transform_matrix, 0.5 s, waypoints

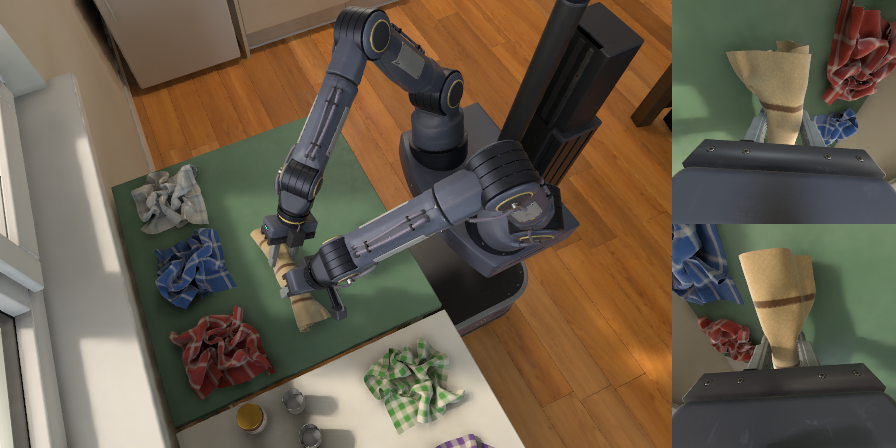R 593 18 870, 41 23 -88, -91 4 -42, 35. L 595 102 870, 40 -26 -88, 91 -4 42, 43. Base. Camera 651 490 1867, -19 -44 -88, -90 44 -3
right matrix: 0.060 -0.908 0.414 0.593 -0.973 0.039 0.226 0.018 -0.221 -0.416 -0.882 0.870; gripper: 0.035
left matrix: 0.145 0.906 0.397 0.595 0.965 -0.041 -0.257 0.102 -0.217 0.421 -0.881 0.870; gripper: 0.043
base: 0.000 0.000 0.000

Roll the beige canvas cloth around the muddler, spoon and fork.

right matrix: 0.068 -0.899 0.432 0.613 -0.973 0.035 0.227 0.017 -0.219 -0.436 -0.873 0.867; gripper: 0.034
left matrix: 0.144 0.899 0.414 0.616 0.966 -0.036 -0.256 0.101 -0.215 0.437 -0.873 0.866; gripper: 0.040
